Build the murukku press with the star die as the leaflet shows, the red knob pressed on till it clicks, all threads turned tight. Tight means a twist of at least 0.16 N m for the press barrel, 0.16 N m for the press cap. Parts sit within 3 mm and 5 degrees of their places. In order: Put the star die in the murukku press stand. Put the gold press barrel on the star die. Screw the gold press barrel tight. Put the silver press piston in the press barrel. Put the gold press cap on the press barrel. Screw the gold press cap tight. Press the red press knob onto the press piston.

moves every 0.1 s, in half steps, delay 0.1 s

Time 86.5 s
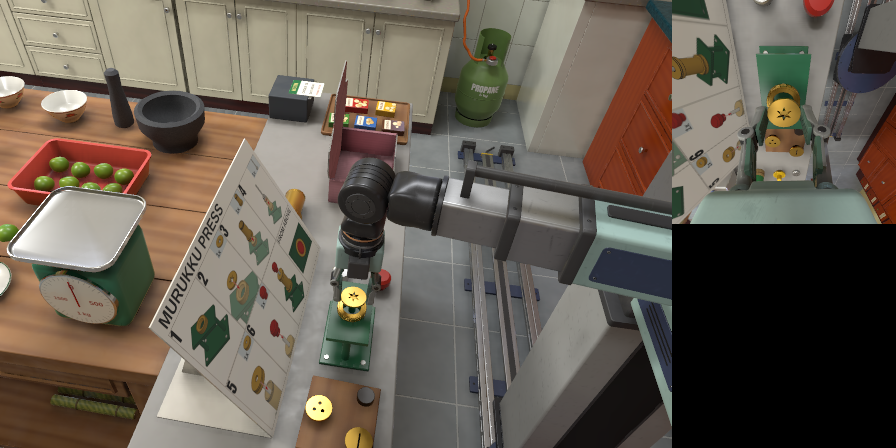C544 R516677383500600500600500491042e540618375

R499534502
R500524500
hold
R500506500
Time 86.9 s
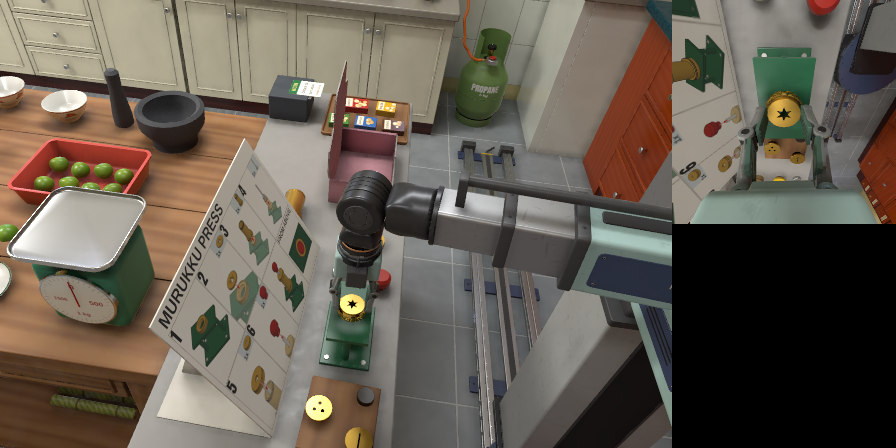C544 R516682383500600500600500491042e540623376

hold
hold
R500502500500500500513
hold
hold
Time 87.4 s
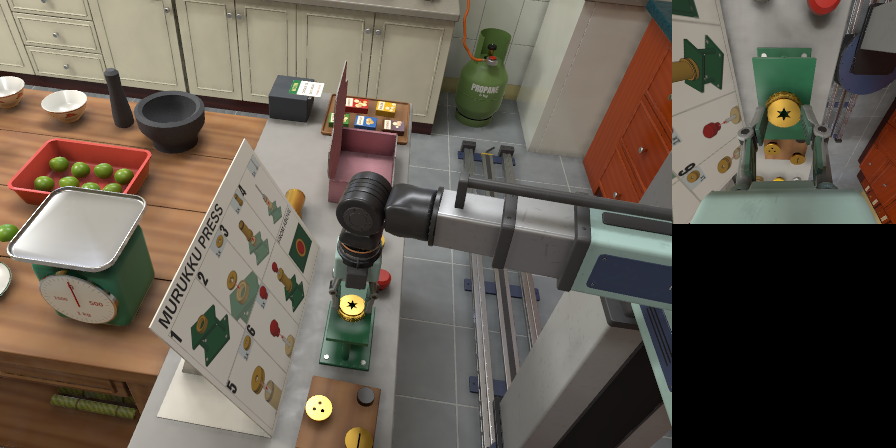C544 R516683383500600500600500491048e539624376

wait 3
R500496500
R500490504
R501474516
R500458534500500500506
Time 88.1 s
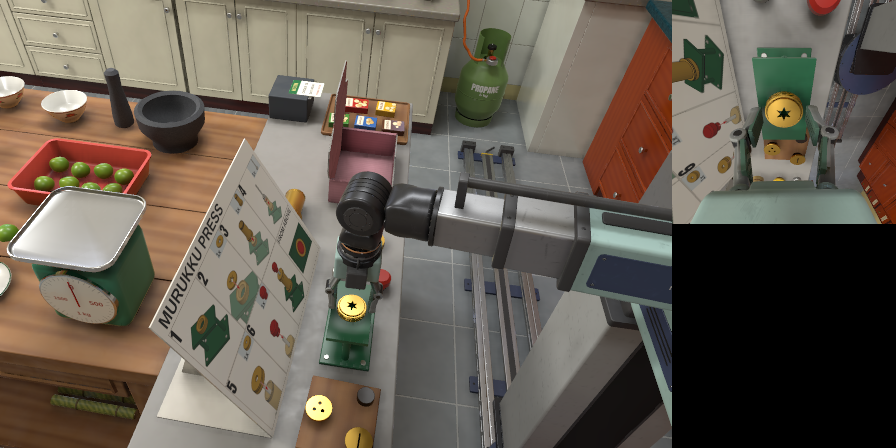C544 R516683383500600500600500491056e540623376

R500442565
R501434598
R500432626
R502432645
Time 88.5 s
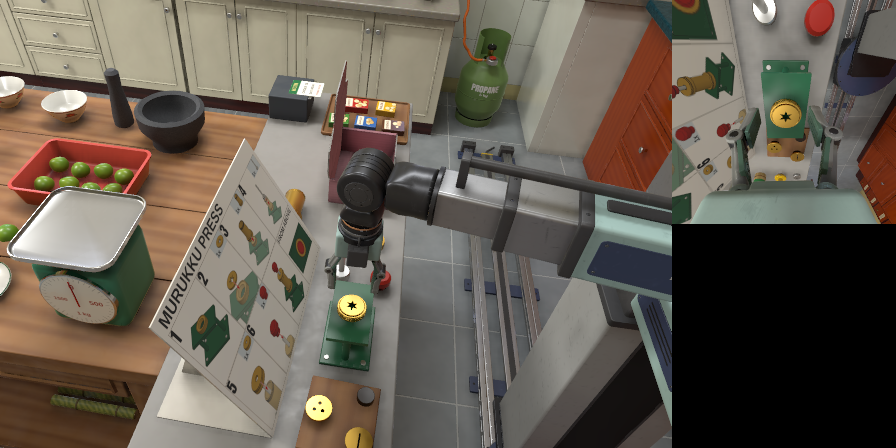C544 R516675391500600500600500491062e539617382

R497436654
R489440656
R470452653
R448464649
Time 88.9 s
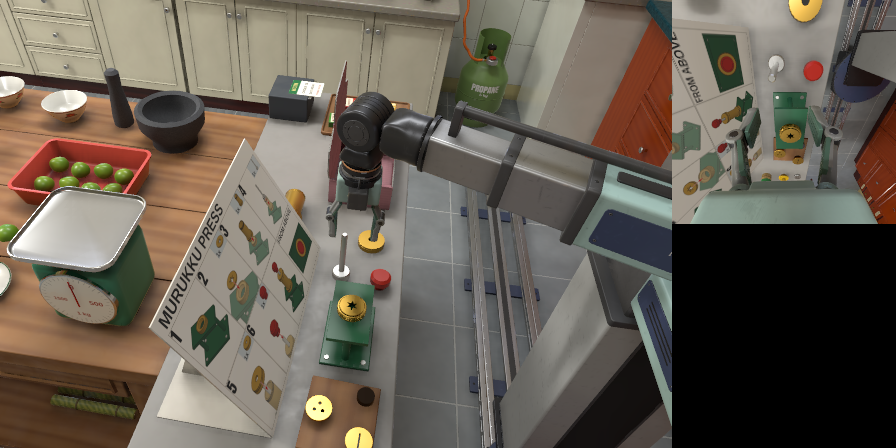C544 R515665413500600499600500491062e537609402

R424478643
R408488639
R396496635
R395502633
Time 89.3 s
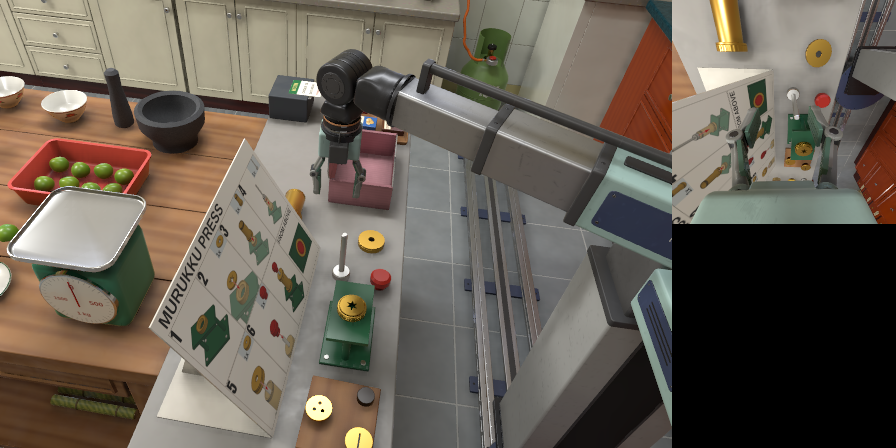C544 R506661435500600499600500491062e527605422

R399516621497500501500
R411534607493500501500
R432568580485504503500
R455598553480506503500
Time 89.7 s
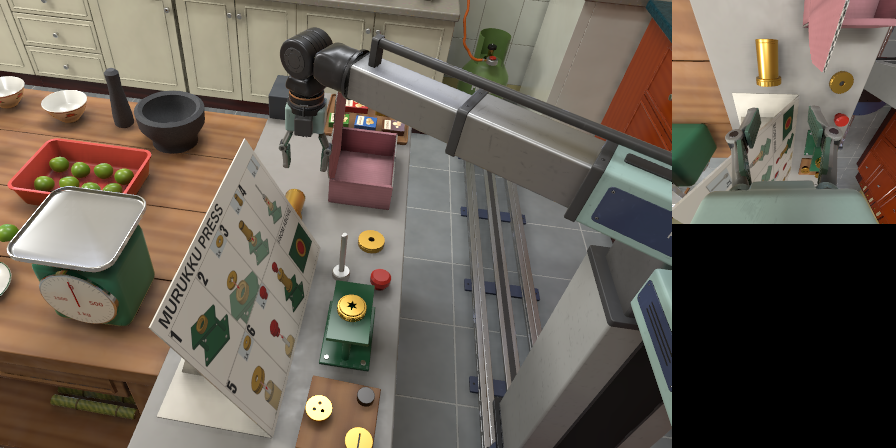C544 R490662454500600498600500491062e511606441

R475618526478506504500
R489618512478506504500
R496600503
R500578500490502502500
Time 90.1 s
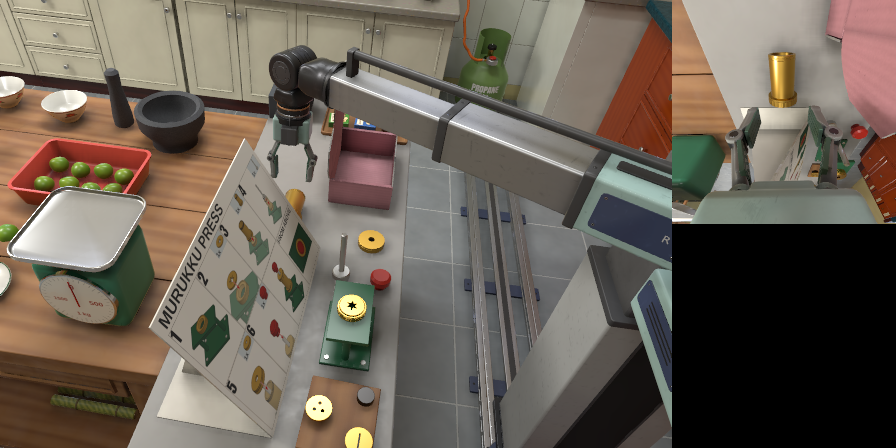C544 R484678460499599487599500489062e505620453

R500550500
R500530500
hold
hold
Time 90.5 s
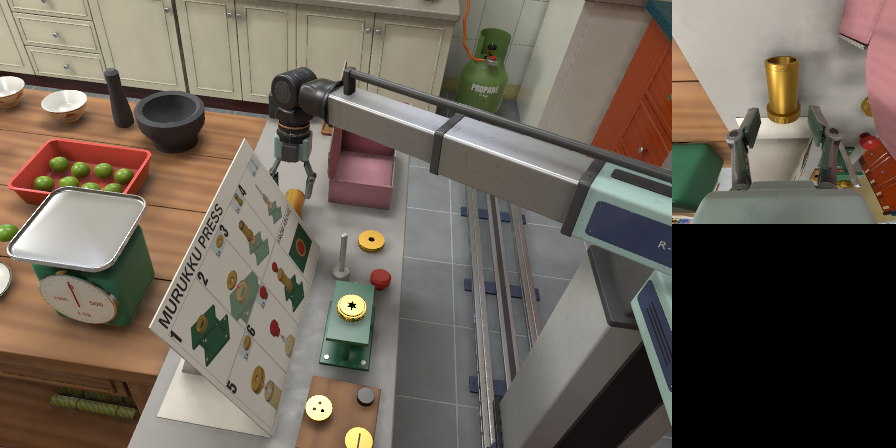C544 R484688460498599483599500488062e505630455

hold
hold
R501508503
R502520505500502500500
R501544507
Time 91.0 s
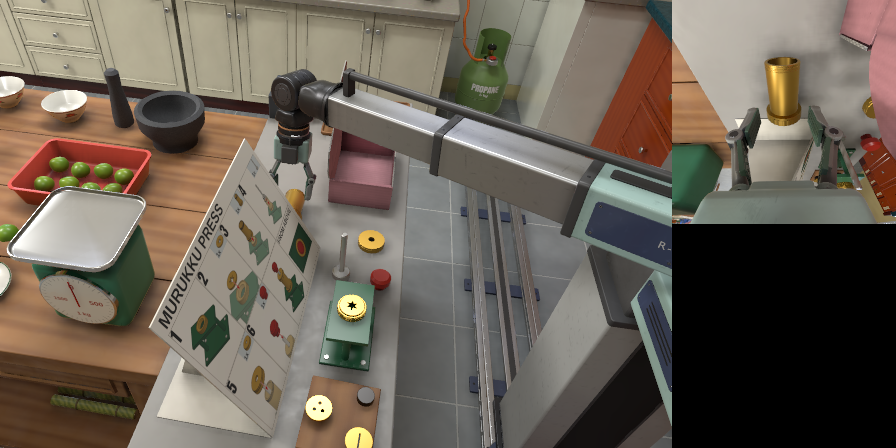C544 R484689460498599483599500488062e505630455

R500566509500504500500
R499572506
R500566504
R500548500
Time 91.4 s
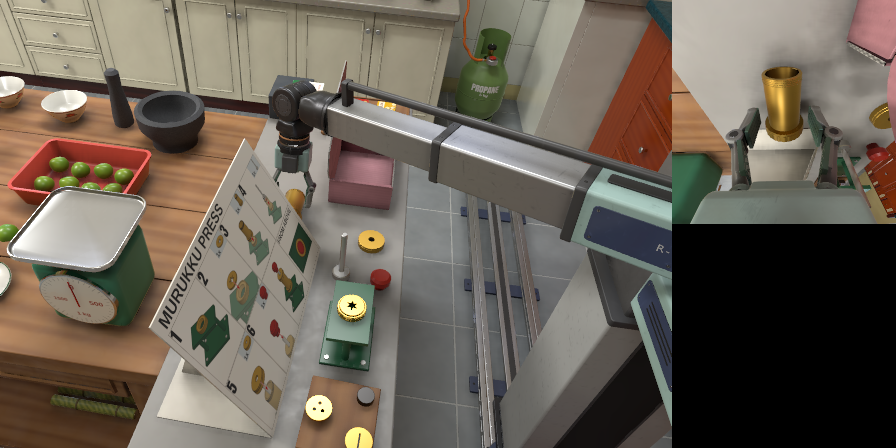C544 R484696462497599483599500486062e505637456

R500532500
hold
hold
hold
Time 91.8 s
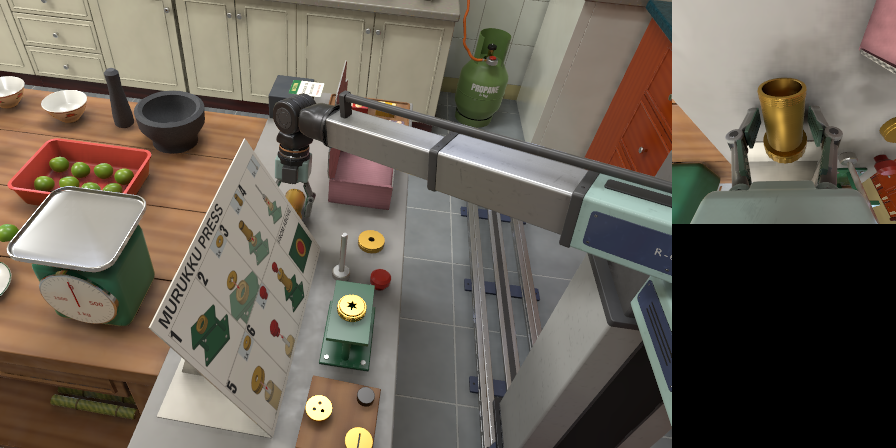C544 R484703462497599483599500486062e505643456

hold
R500500500500500500460
R500500500500500500460
R500500500500500500460
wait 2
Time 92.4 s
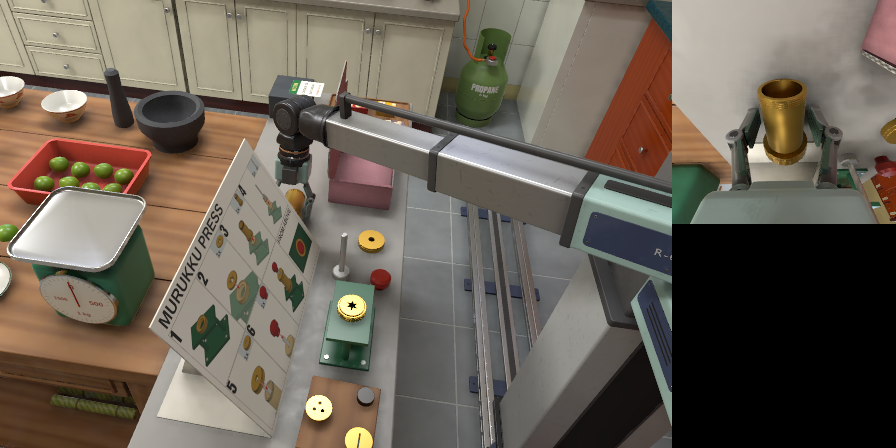C544 R484703462497599483599500486058e505643456

R500500500500500500460
R500500500500500500490
R500500500500500500490
R500500500500500500490
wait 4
R500496500
R500490500
R500468500503498499500
R500442500510496498500
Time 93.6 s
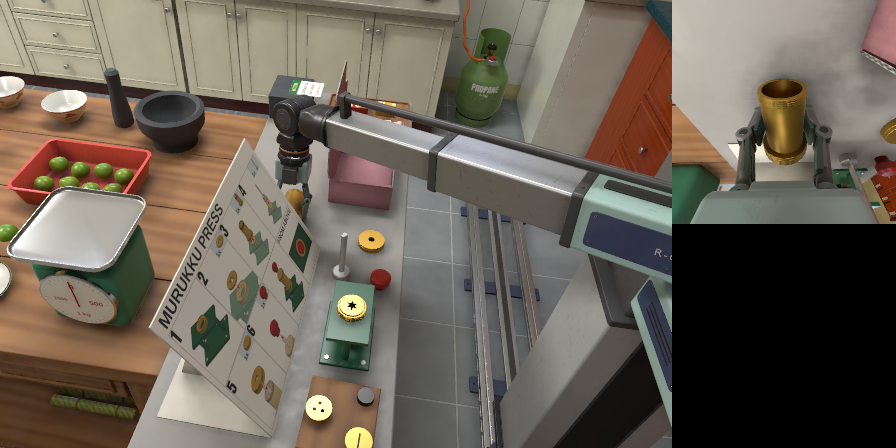C544 R484703462497599483599500486046e505643456

R501406503522492498500
R501374503536488496500
R501350503547486495500
R502336501555482497500
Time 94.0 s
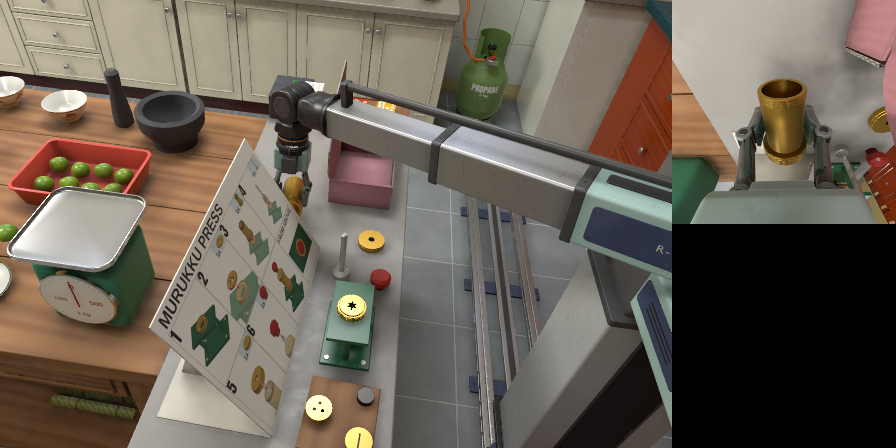C544 R484692462499600492599500489046e505633452

R505340496560482497500
R509352482562480498500
R520382452564480499500
R532414420564480502500
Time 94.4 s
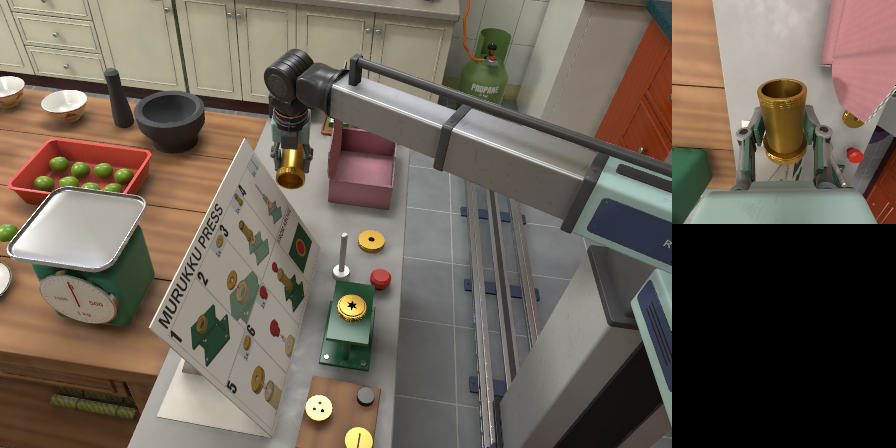C544 R485668462500598521600500499046e506613436

R546448389563480504500
R554472366563480505500
R558488352563480505500
R560496349563480508500
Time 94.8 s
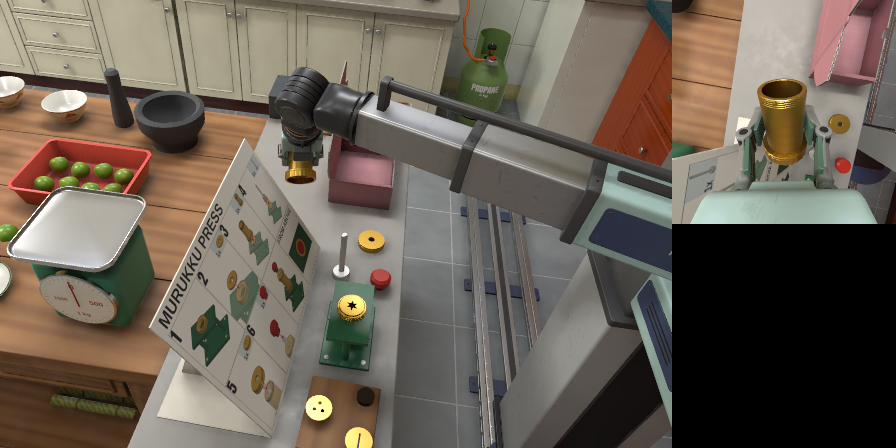C544 R490658448495585552600500509046e516610407

R561504347562480510500
R561514347562480512500
R559520346561478513500
R559524346560478515500
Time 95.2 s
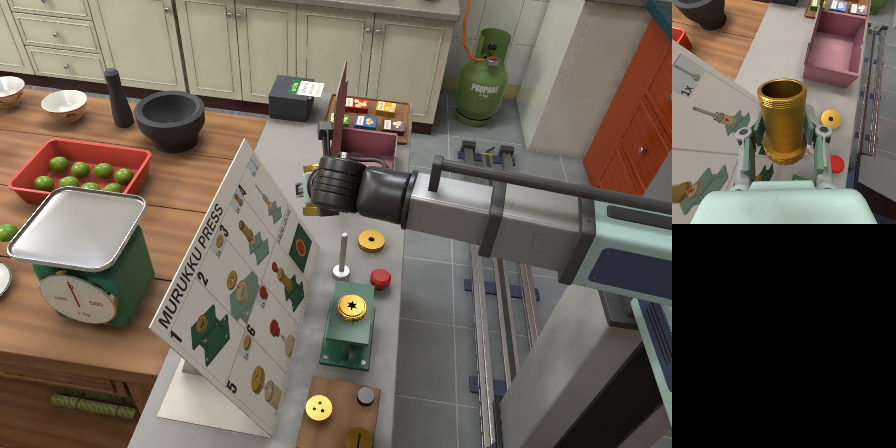C544 R500658425485563576598500519046e532621375

R558528348560478515500
R558530350559480517500
R554532361554482517500
R547532378547484518500
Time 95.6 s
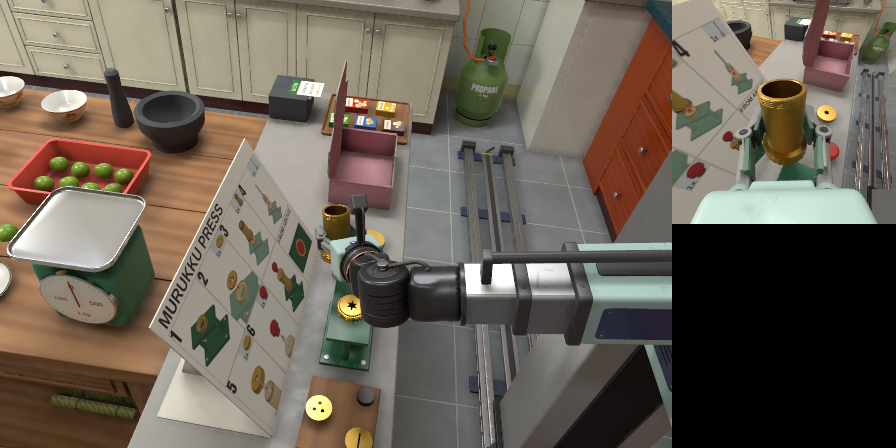C544 R509663402472535589595500530046e549638349

R535534410536488514500
R522534439524492510500
R511528470
R505518487
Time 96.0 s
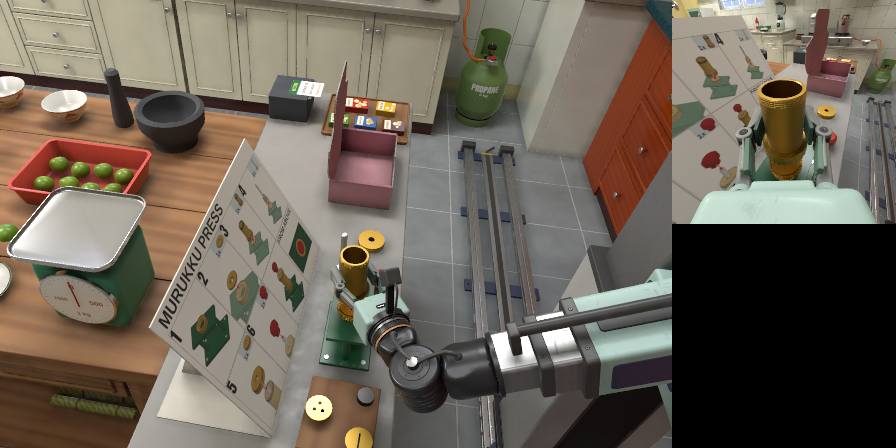C544 R515668386463512592593500538046e559652334

R502508496
hold
hold
hold
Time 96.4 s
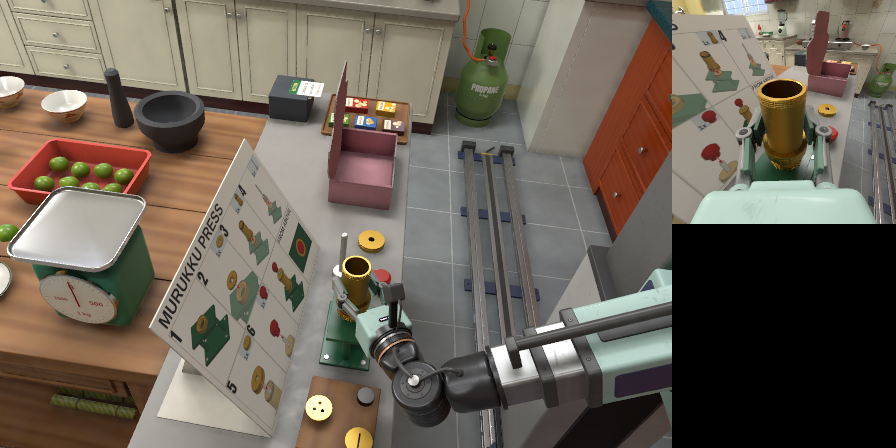C544 R516671384462510592593500538046e560655333

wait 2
R500504500
R500510500502500501500
R500518500
R502522501503500499500
R502522501
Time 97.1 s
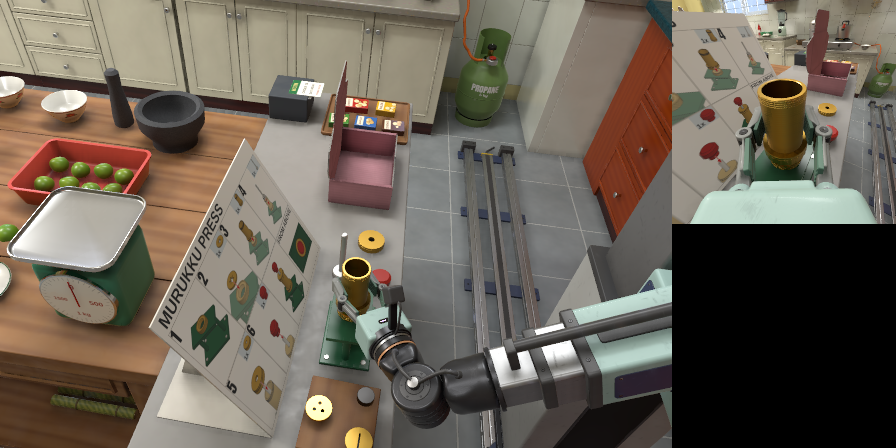C544 R516672384462509592593500538046e560657333

R500518500
R500514500
R500510500500500500500
hold
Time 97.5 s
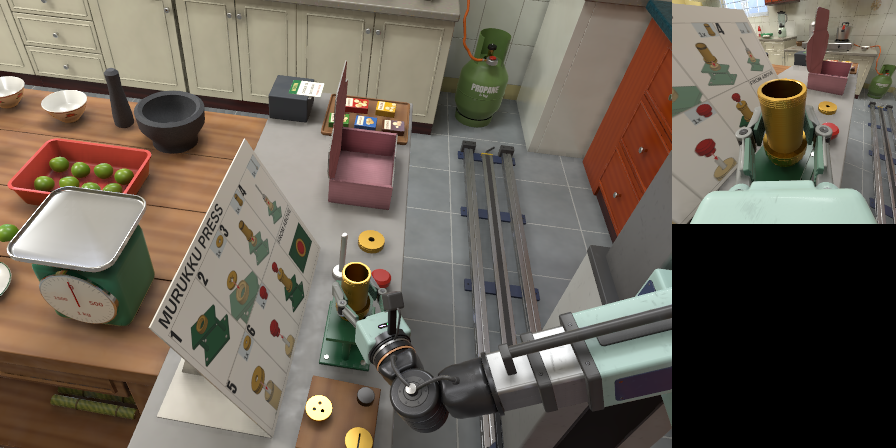C544 R516675384462508592593500538046e560659333

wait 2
R498506499
R498504499
R498502499
R498500499
R498502499
R498506499
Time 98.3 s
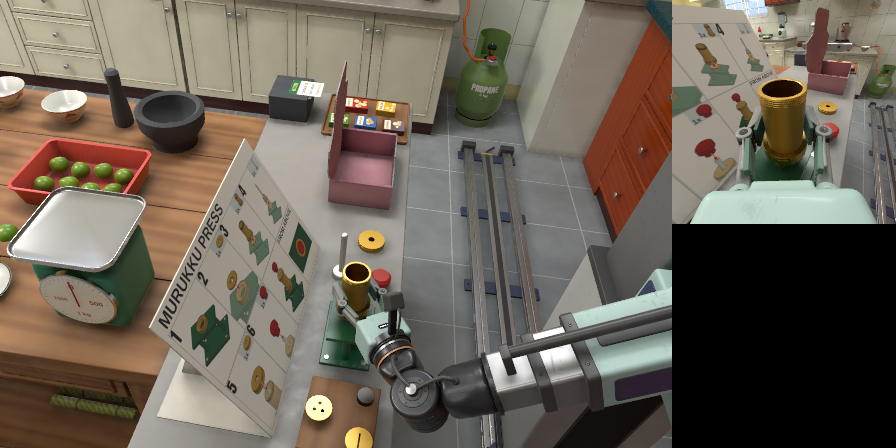C544 R516675384462508592593500538046e560659333

R498508499
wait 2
R498506499
R497504496
R497502496
R497500496
R497502496
R499506497
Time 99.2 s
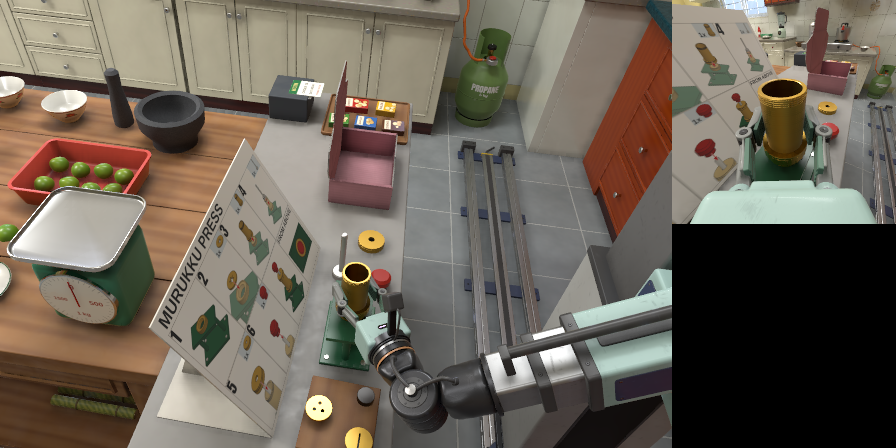C544 R516675384462508592593500538046e559659333

R500504500
hold
R499504497
hold
hold
R500498500
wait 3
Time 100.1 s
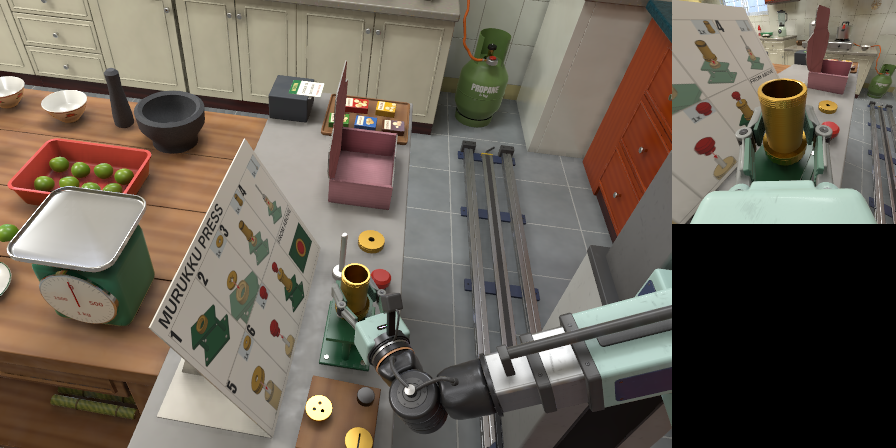C544 R516675384462509592593500538046e559660333

hold
hold
hold
hold
R500500500500500500516
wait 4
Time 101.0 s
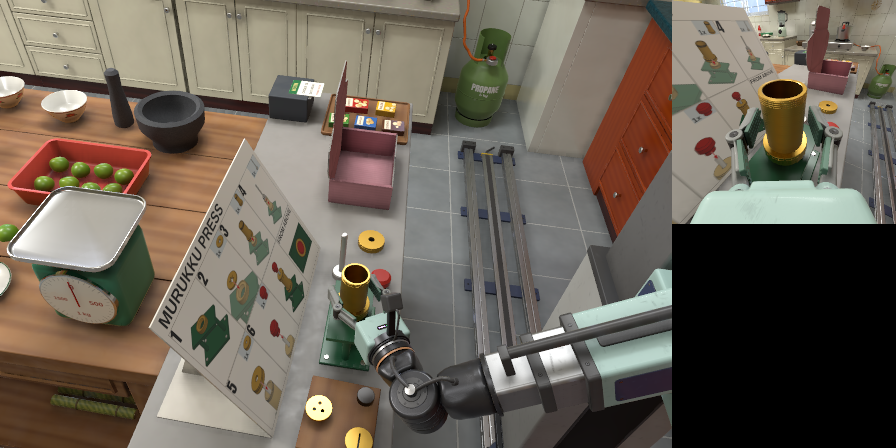C544 R516675384462508592593500538062e559660333

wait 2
R500502500495498497500
R500504500487492495500
R499502502469484486500
R497498501451476477500
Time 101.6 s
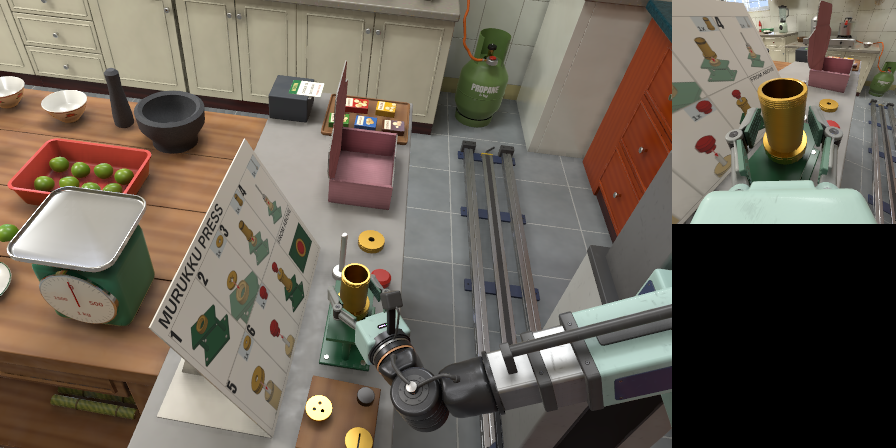C544 R515676384461512591592500540062e560659333

R497494501437468465500
R497492496431462460500
R499490497428460456500
R497488496429460454500
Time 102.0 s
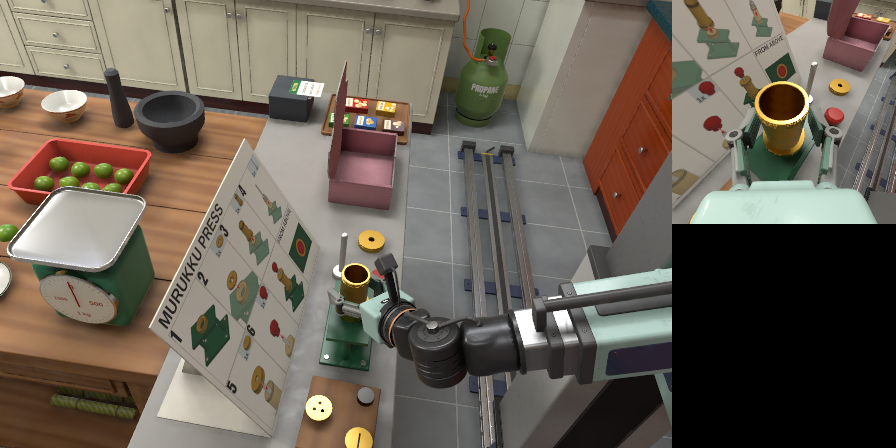C544 R515675384454547575585498553062e565644340

R497486496430458448500
R497486494433456443500
R497486492433454438500
R498486490436454433500
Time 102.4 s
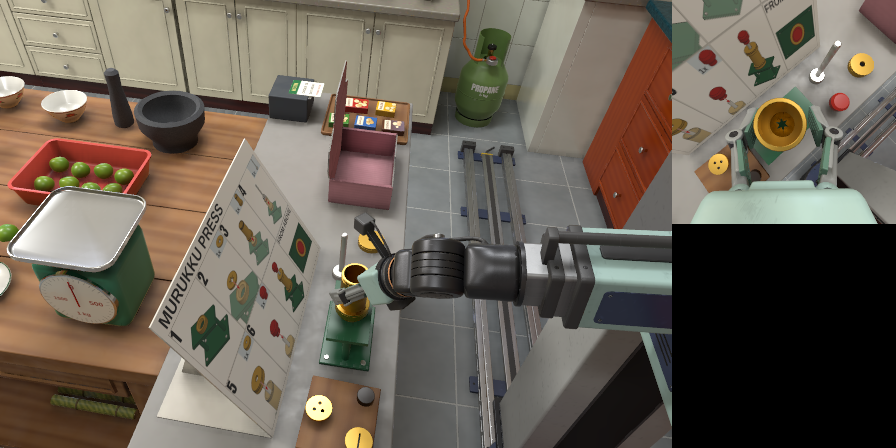C544 R516674385460581544572498569062e564626354

R500484491440456433500
R501484494446458434500
R503488495459466445500
R504492497472476458500
